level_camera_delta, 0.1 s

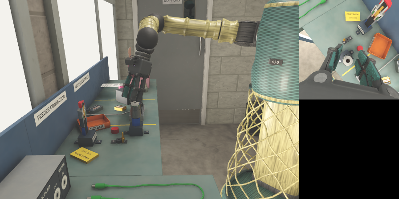R -77 273 837, -29 93 -22, -61 0 79, 47. Base. Camera 449, -1 33 94, 100 3 0

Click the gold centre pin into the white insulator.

R487505473507492492500 B500500500
